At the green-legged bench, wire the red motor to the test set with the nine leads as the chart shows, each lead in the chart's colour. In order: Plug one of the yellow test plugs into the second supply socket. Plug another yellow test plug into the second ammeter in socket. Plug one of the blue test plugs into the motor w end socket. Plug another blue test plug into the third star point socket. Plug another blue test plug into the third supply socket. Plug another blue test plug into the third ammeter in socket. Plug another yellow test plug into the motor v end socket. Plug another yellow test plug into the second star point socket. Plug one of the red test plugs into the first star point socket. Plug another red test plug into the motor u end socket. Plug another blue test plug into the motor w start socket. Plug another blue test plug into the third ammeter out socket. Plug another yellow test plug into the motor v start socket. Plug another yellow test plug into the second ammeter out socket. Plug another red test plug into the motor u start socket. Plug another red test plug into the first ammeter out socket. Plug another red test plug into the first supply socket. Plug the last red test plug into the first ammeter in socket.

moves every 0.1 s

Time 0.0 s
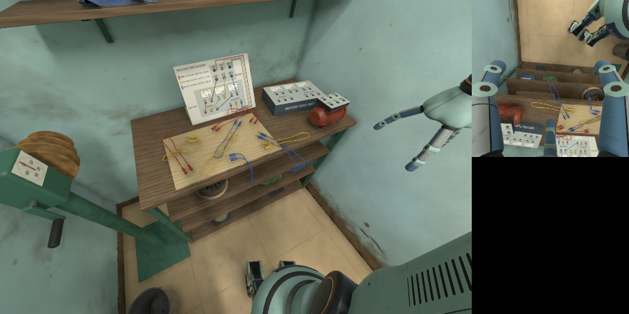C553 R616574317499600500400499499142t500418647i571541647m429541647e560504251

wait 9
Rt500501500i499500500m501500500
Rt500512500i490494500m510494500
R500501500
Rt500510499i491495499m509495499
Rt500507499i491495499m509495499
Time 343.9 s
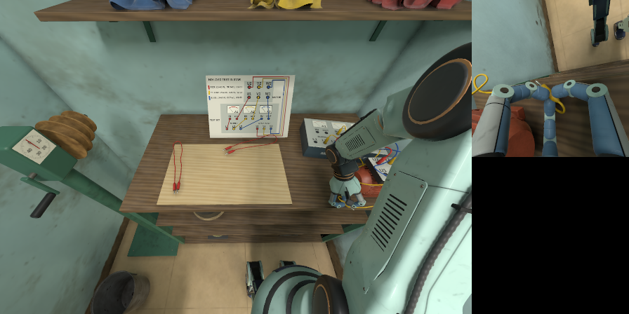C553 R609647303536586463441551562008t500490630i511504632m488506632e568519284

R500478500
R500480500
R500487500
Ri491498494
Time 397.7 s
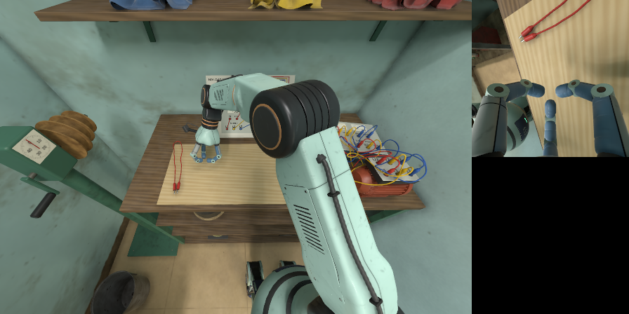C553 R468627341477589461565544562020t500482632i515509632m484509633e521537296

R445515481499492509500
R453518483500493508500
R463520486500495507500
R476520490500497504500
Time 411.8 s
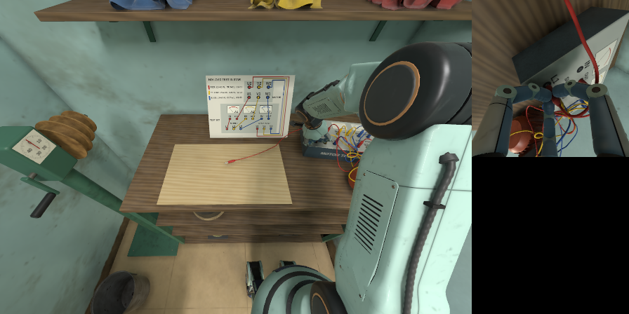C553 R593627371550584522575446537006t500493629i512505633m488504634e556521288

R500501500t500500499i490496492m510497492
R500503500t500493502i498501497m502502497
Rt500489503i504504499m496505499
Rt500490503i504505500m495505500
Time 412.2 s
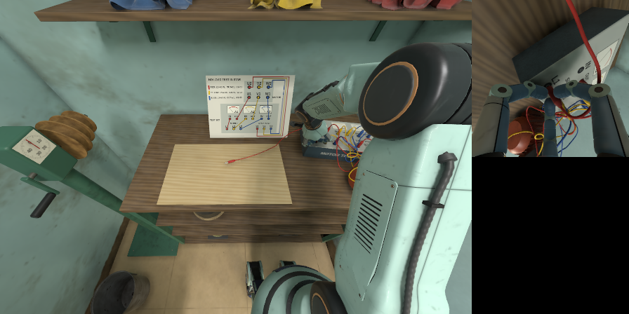C553 R593628371550584522575446537014t500486631i514507632m487507632e556522289

Rt500494502i505504501m495505501
Rt500495502i502502500m498502500
Ri501500500
R500500500t500494503m500499500
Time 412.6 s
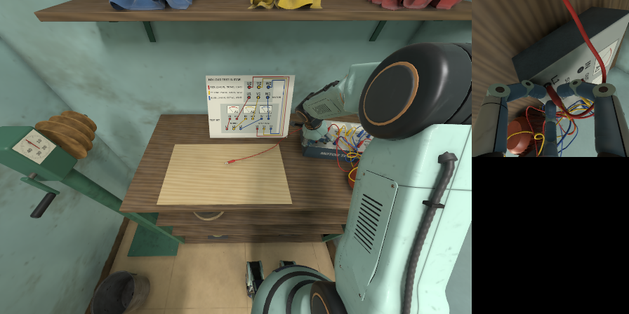C553 R593628371549584522576446537020t500484631i517510632m484510632e556522289

R501499500498500504500
R502497500496500508500t500494503
R504496501494500512500
R504497502493500516500t500501500
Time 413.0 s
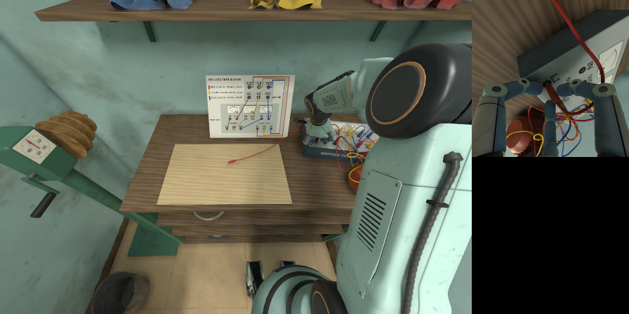C553 R594627371537592516582460540024t500478634i517509632m483509633e559522289

R504497503493500518500t500503499
R504497503493500516500
R502499502496500509500i499500500
hold
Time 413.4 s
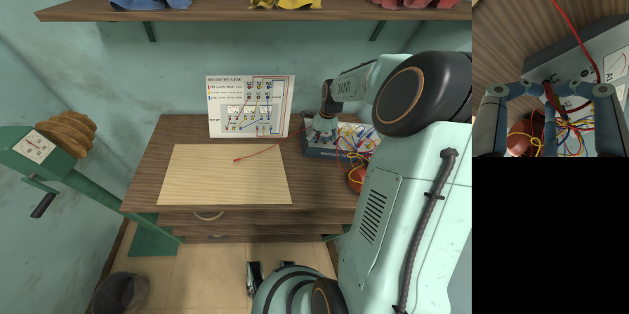C553 R594626372519598508588479542022t500481633i516509632m483509633e564524291

R500500499500500501500i499500501
Ri500500501
R500500500
hold
Rt500505500i495497500m504498500
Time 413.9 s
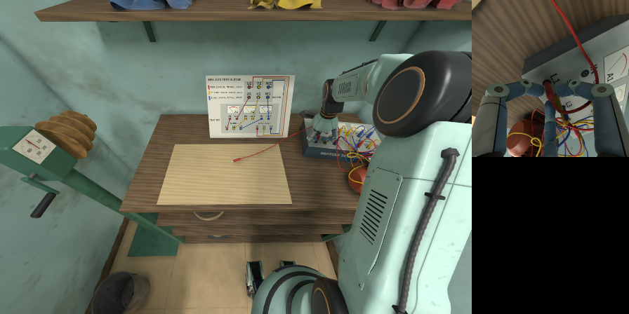C553 R594626371519598509588479542022t500481633i516509633m483509633e564524291

hold
Rt500505500i495497500m505498500
Rt500505500i495497500m505498500
Rt500500499i499500499m504497500
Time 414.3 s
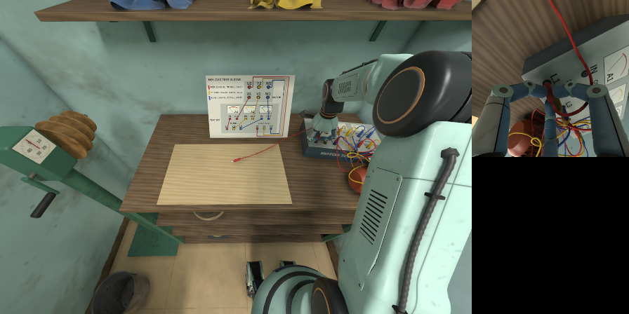C553 R594626371519598509588479542011t500487633i511506634m489507633e565524291

Rt500499499m504497500
Rt500504497i494496496m504497497
Rt500510494i487492491m510494491
Rt500512493i484491488m513493489
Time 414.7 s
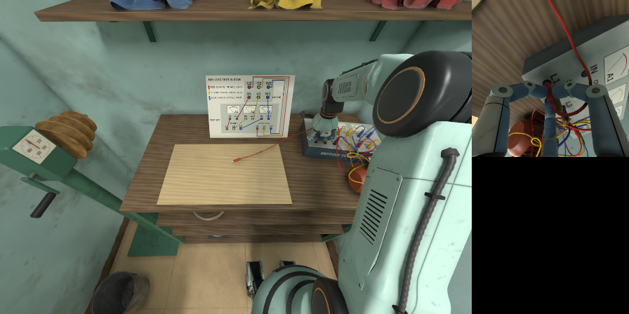C553 R594626371519598508588479542008t500486633i510506633m491505632e564524291

hold
R501501501t500513492i484490487m514493488
R502504501t500514490i483489485m516492486
R502506501t500516489i481488483m517491484
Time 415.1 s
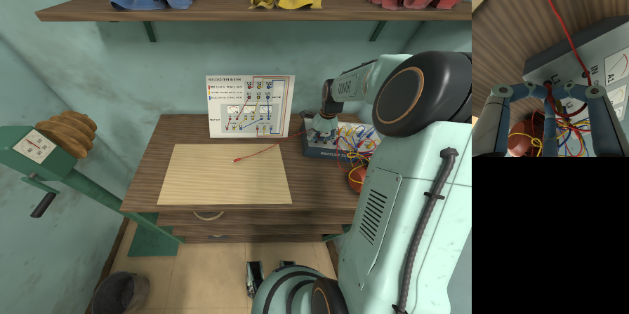C553 R594626372518598509588480542007t500487632i509506632m491505632e565524291

R502508501t500515490
R502510501
R502511501m517490485
R503512501
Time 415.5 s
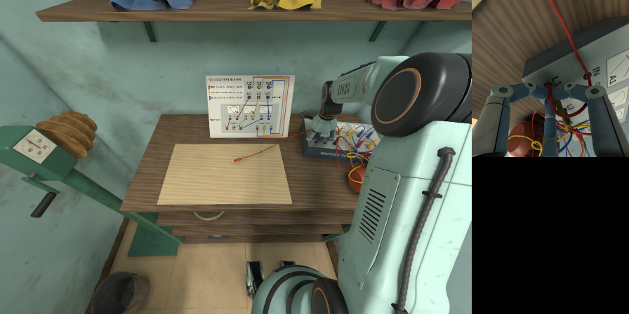C553 R594627372518598509588480542007t500488632i509507632m491505631e565525292

R503511501
R502513501
R503515501
R501501502500500500500
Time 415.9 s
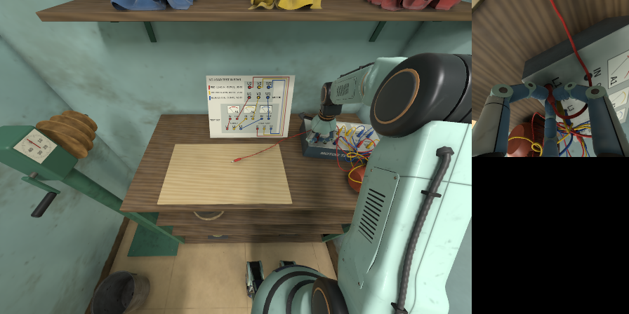C553 R594628372519598509588479542007t500488630i509508632m491506631e565525293

R502501502
hold
hold
hold
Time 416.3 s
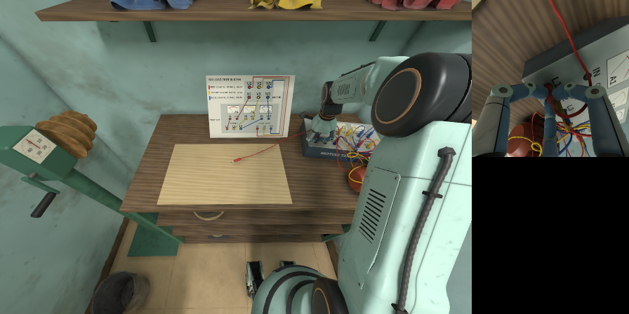C553 R594628372518598509588480542007t500487632i509507632m490505631e565525292

hold
R503503501500500499500
Rt500512492i485489486m514492488
Rt500505497i495495494m506497495
R502501501t500497500i504500499m497502500
R499496499t500495501i507502501m494504502
R494489498i507502501m494504502
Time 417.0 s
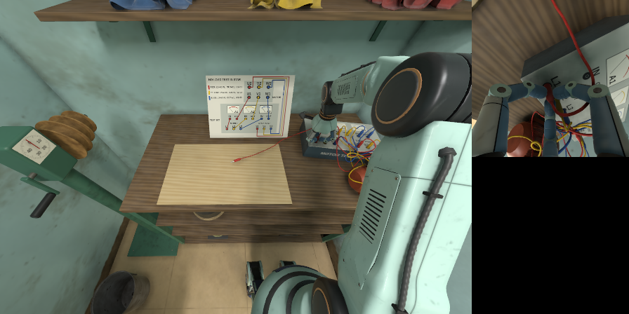C553 R594627371519598509588479542013t500485632i512507632m488507631e564525291

R486480495499500501500i505502501
R478475493498500504500i501501500m499501500
R465478492496500508500
R454487492494500510500
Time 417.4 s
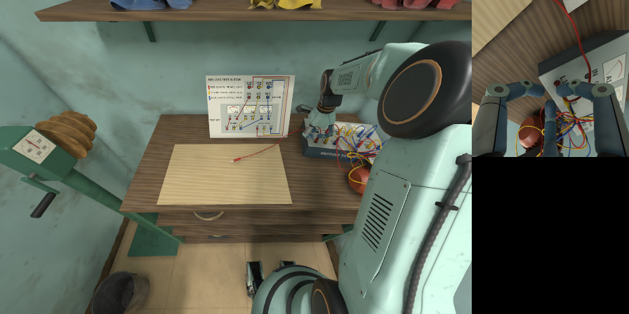C553 R583618369513599506589486543020t500482633i516509633m484509633e561520287

R448497494494500512500
R446505495493500514500
R445510494492499515500
R447512495492499516500
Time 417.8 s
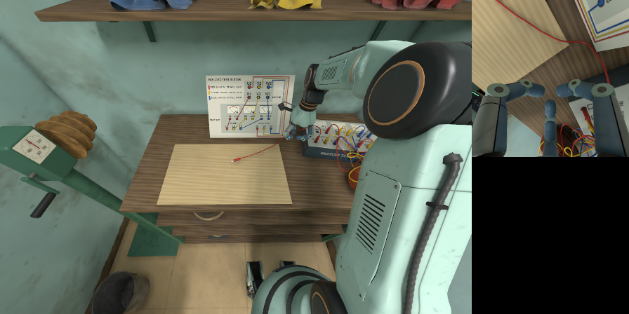C553 R560619366494600496590507544020t500482633i516509633m485509633e557521288

R446512495492500516500
R446513495492500516500
R446513495493500516500
R445514495493500516500
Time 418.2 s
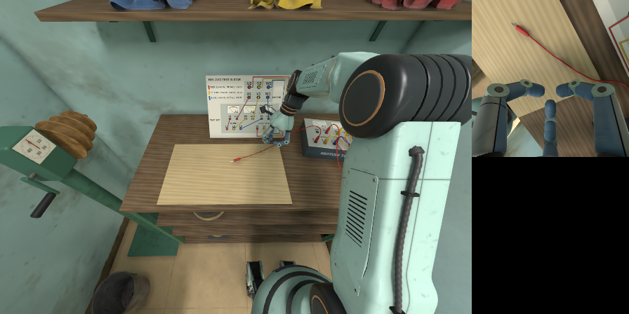C553 R535624363472595485585532542020t500482633i516509633m485509633e553526294

R447516495493500515500
R449519494494499514500
R458523495495500511500
R468527496496500509500
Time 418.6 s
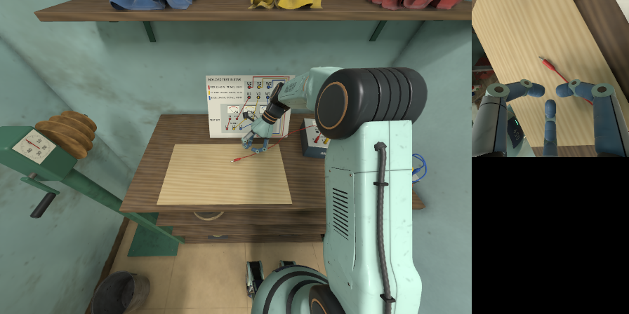C553 R514631360455586476577551538020t500482633i516509633m485509633e548533301

R481525497498500506500
R490520498499500503500
R496510499
hold
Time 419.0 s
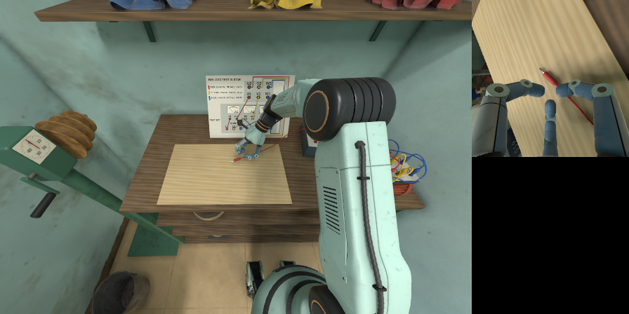C553 R508639359451583474574556537020t500482633i516509633m485509633e547538304

hold
hold
R499501499
R497502499500501501500
R496503499
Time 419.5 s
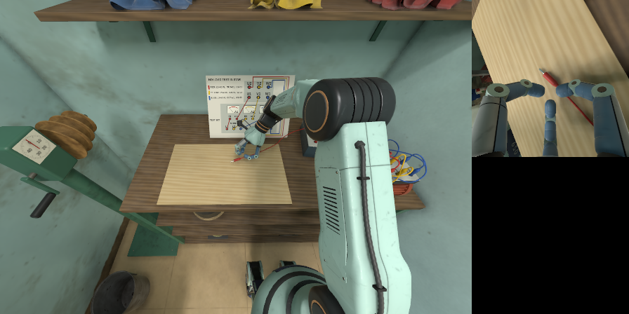C553 R507640359450583474574556537020t500482633i516509633m485509633e546538304

R496504498500501500500
R496504498500501500500
R496503499500501500500
R496503499500501500500
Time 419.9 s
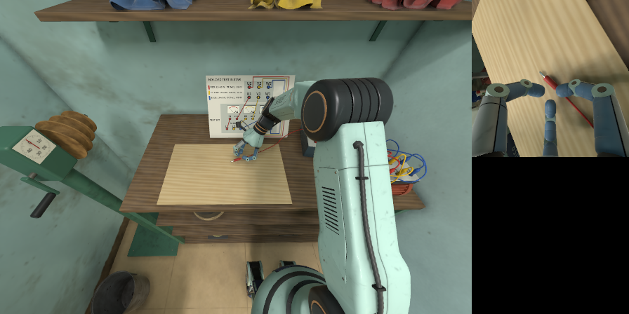C553 R505642358449583475574556536020t500482633i516509633m485509633e546538305

R496503498500501501500
R496503498500502501500
R495503499
R495504499
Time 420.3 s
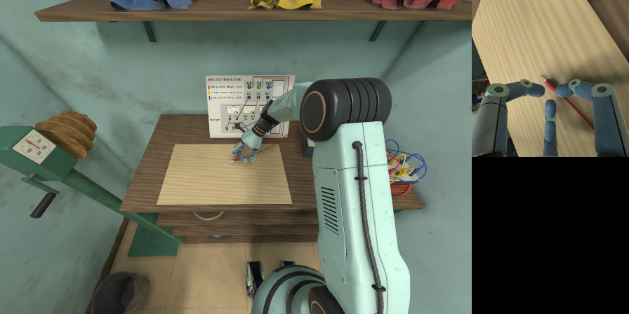C553 R503643358448582476575557534020t500482633i516509633m485509633e545538304

R496504498500501500500
R496504498
R497504499
R498505500
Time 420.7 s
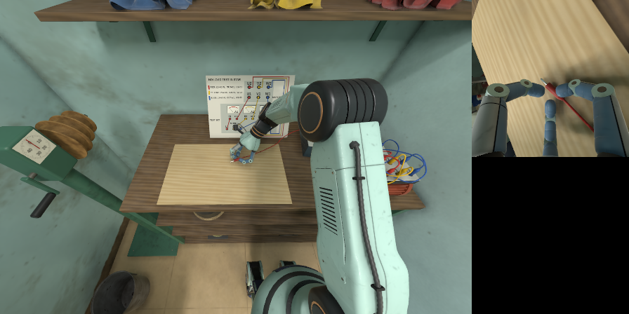C553 R502645357448582477575557533020t500482633i516509633m485509633e544539305

R498505500
R498505499
R499506499
R500506500
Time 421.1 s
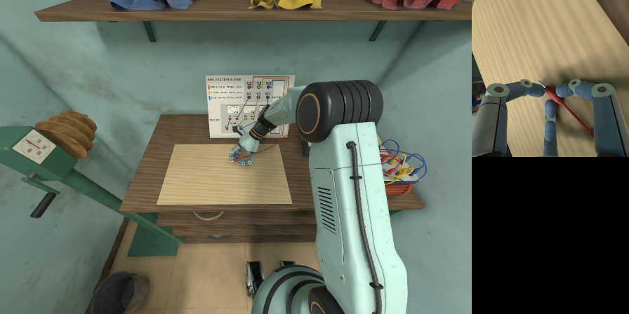C553 R501647357448582477575557533020t500482633i516509633m485509633e544540306

R500500500
hold
Rm500501501
hold
hold
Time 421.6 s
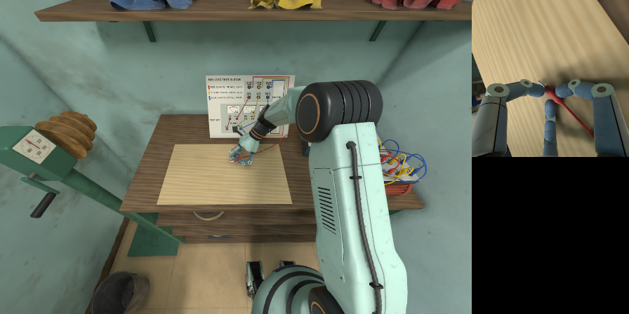C553 R501647357448582477575557533020t500482633i515509632m485509632e544540305

hold
R500501500
R500502500
hold
R500502500
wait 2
Rt500505500i496498500m504499500
hold
Rt500505500i496498500m505498500
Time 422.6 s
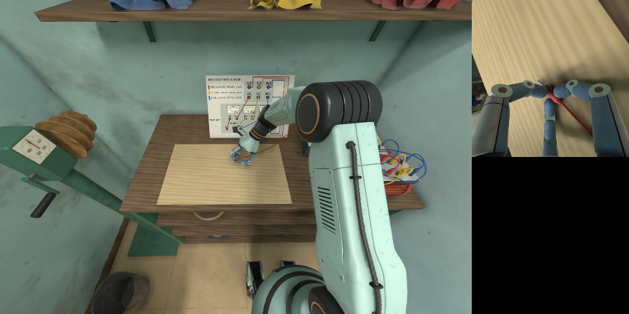C553 R501647357448582477575557533013t500486633i513507632m487507633e544540306

Rt500504500i496498500m505498500
Rt500499500i500501500m501501500
Rt500501498i497499497m503499497
Rt500502498i495498496m505498496
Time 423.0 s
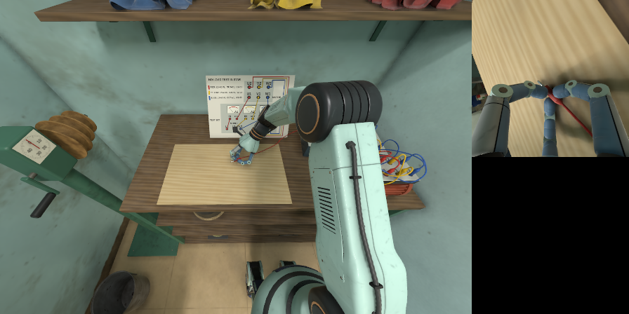C553 R501647357448582477575557533011t500487632i512506632m488506632e544540306

hold
R500497500t500503499i494498497
R500493500i493497496m506498496
R500486500i492497495m508498495
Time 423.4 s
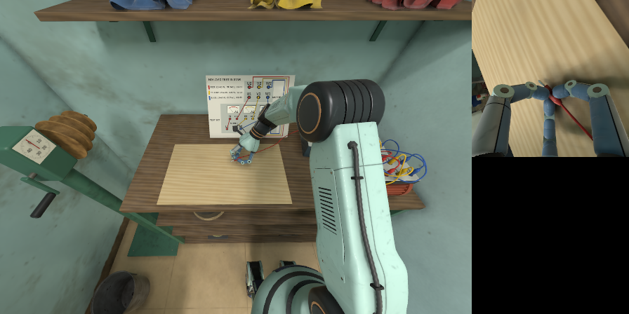C553 R501646357448582477575557533009t500489631i512506632m488505632e544539305

R500481500t500502499
R500478500i491496494m509498494
R500480500
R499488500t500501500
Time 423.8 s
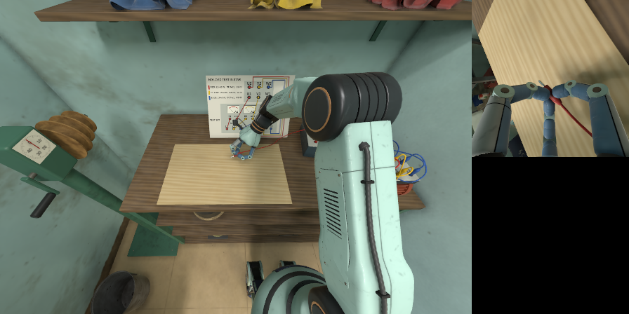C553 R501637357448582477575557533008t500490630i512505632m488505632e544535302

R499496500
Ri491497493
Rm510498494
R501499500t500500501i490498493
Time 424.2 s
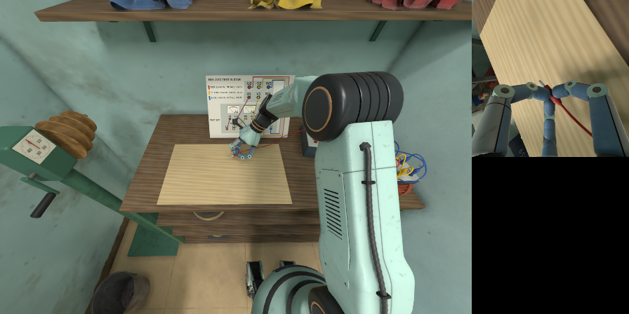C553 R501636357448582477575557533008t500490630i512505632m488505632e544534301

R501493500
R502485500501500500500
R507476499502500497500m510499494
R514469499503500492500
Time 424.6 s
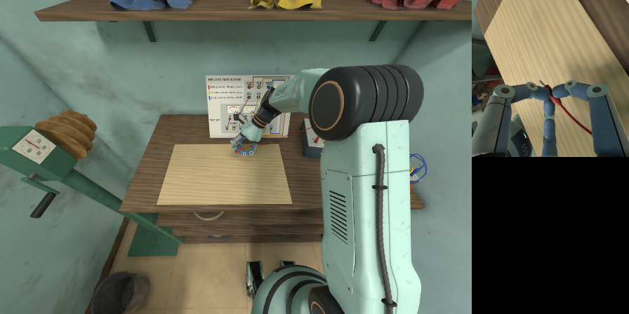C553 R504628357451584479577554535008t500490630i512505632m488505632e545531298

R527467499506500487500
R539469498507500483500
R549475499508501481500
R554483501508501481500t500499501
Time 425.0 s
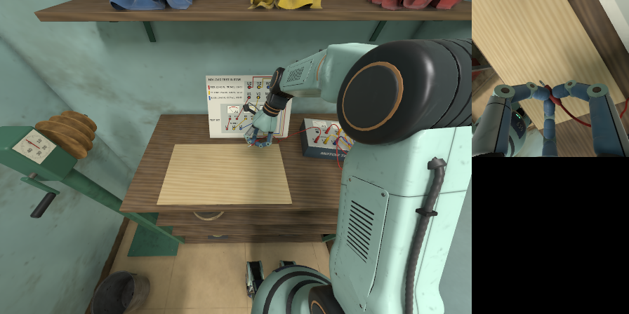C553 R522616357473596489588529538008t500490631i512505632m488505632e548520287

R557489503507500483500
R557491506506500485500m511499493
R556493509505500486500
R555493512504500488500
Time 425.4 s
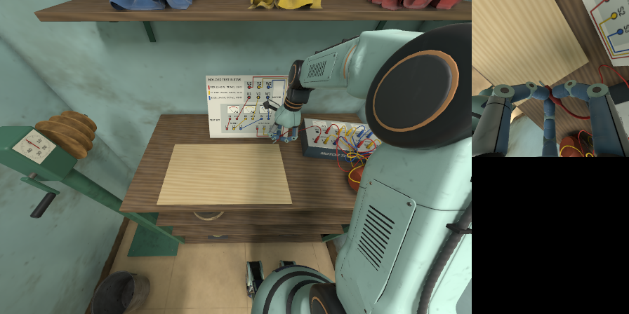C553 R547613360493600498591507540009t500489631i512505632m488505632e552516281

R554493516504500489500i489498493m510499494
R554494520505500489500t500500501
R552494523505501488500
R552494526505501487500
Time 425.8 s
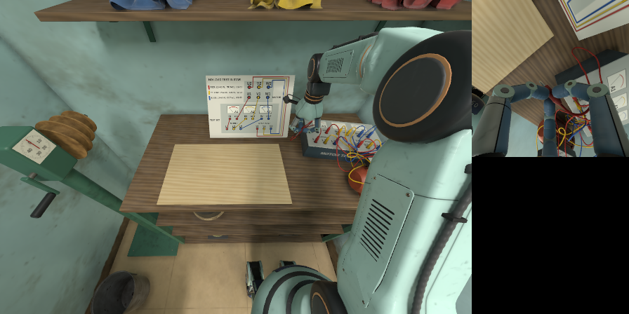C553 R571609369509599505592490539009t500489632i512505632m488505632e557518284

R549496528506500486500
R549498529507500484500i489499492
R548504530508500482500
R546511529509500481500
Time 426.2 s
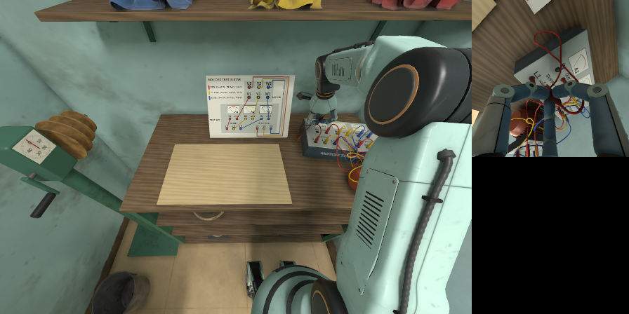C553 R593610382532594514586465536009t500489632i512505632m488506632e560523290

R535521523508500483500t500499501
R523527517507500486500
R512527509505500490500
R505523504503500494500t500505497i491496495m509496495
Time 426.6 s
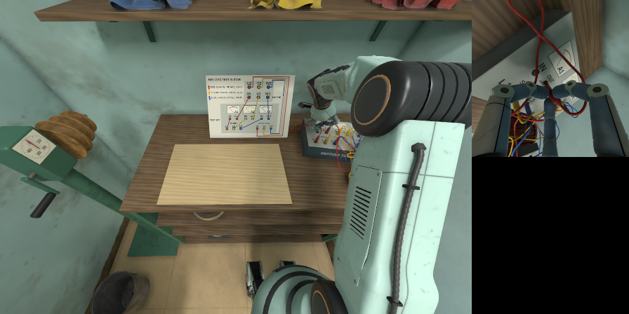C553 R602619388548585522578447532009t500488632i512505632m488506632e561529296

R501513501
hold
Rm510496494
Ri490496494
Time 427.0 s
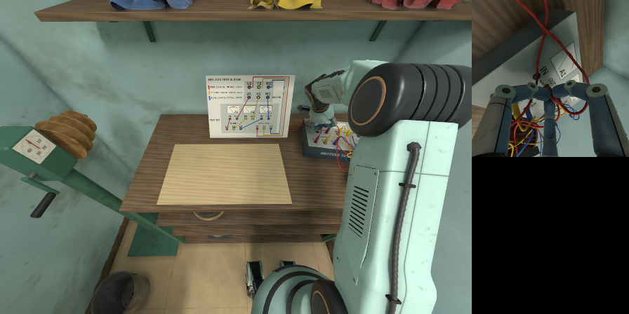C553 R603622388549584522578446532007t500492630i512505633m488505633e561530297

hold
R500501500
R499503500
R498505501
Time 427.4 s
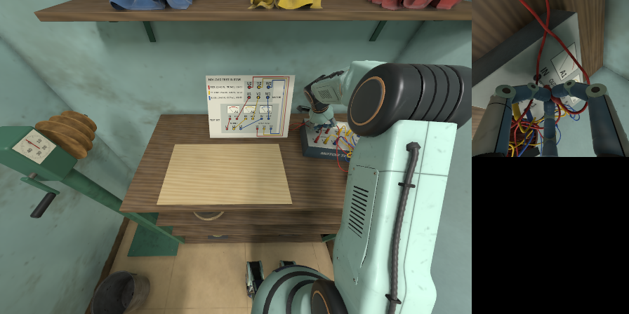C553 R602622389549584522578446532007t500492629i512504633m488505633e561530298

R498506501
R499506500
R500506500
hold
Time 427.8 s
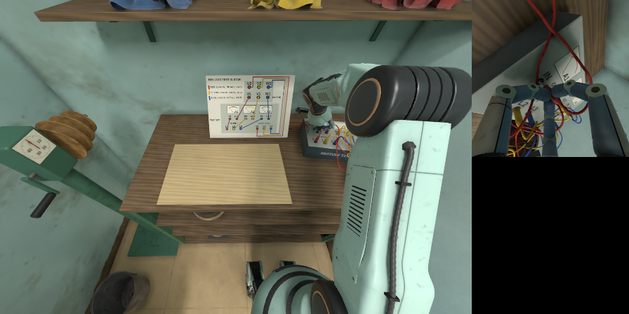C553 R602625389549584522578446532006t500492629i512504633m488505633e561531298

R500501500t500502499
Rt500502500
hold
Rt500503499i488496492m512495492
R498500499t500505498i486494490m514493490
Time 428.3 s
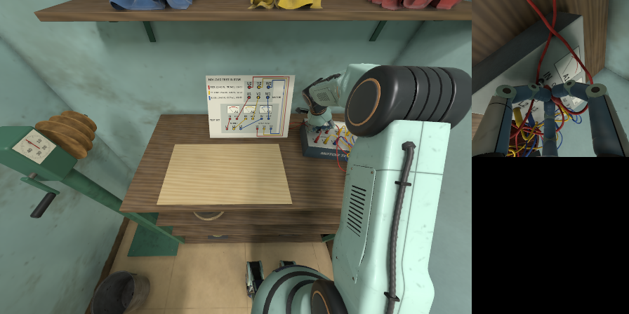C553 R602625389549584522578446532006t500493629i512504633m488505633e561531299

R497500498i485494489m515493489
R496500498t500505498
R496501498
R498504499
